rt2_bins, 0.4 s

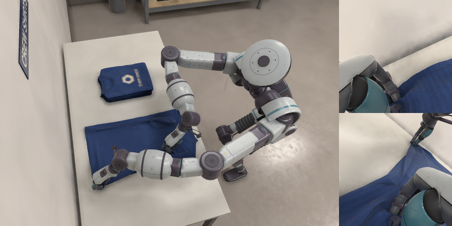R 656 93 22, 0 -1 -100, 98 21 -1, 1, tips 23 52 149, 29 72 152, 6 76 152. L 1086 196 20, 0 -1 -100, -98 -21 0, 5, tips 23 -49 149, 30 -71 151, 6 -78 152. Base. Camera 980 808 1509, -21 -53 -82, -96 29 6

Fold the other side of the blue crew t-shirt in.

0 128 128 128 128 128 128 255 129 129 128 128 126 128 128 126 128 124 127 128 128 128 128 255 128 123 127 128 132 128 128 132 127 128 128 128
